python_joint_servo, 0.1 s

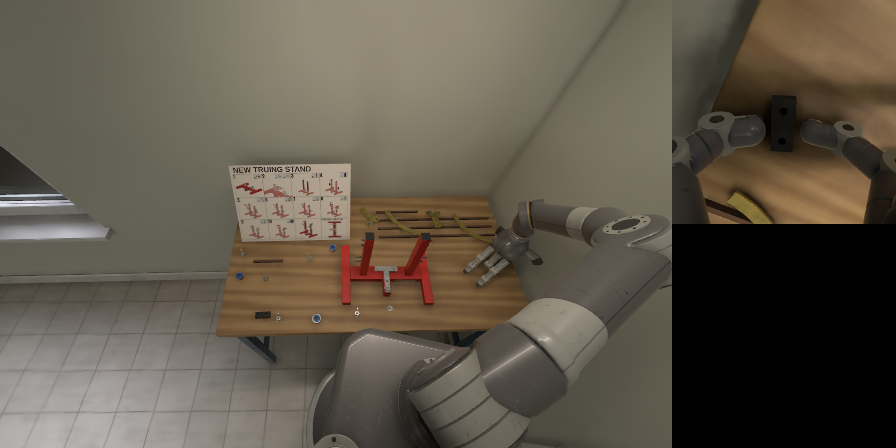R joints 47 78 31 75 -70 54 -139, 594 -313 7, -8 -8 -99, -65 76 -1, 28, tips 0 -27 158, 30 125 157, 0 24 160, -30 125 157. Torso joints 974. Base. Camera 9 172 980, 54 12 -83, 22 -98 0
arm.servo_j([0.824, 1.354, 0.544, 1.301, -1.223, 0.948, -2.425])
arm.gripper.move(0.028)
arm.move_thumb(0.000, -0.027, 0.158)
arm.move_index(0.030, 0.125, 0.157)
arm.move_middle(0.000, 0.024, 0.160)
arm.move_ring(-0.030, 0.125, 0.157)
torso.move(0.974)
base.move(0.000, 0.000, 0.000)

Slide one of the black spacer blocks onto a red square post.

arm.servo_j([0.824, 1.357, 0.542, 1.302, -1.224, 0.940, -2.419])
arm.gripper.move(0.021)
arm.move_thumb(0.000, -0.024, 0.158)
arm.move_index(0.030, 0.126, 0.157)
arm.move_middle(0.000, 0.019, 0.160)
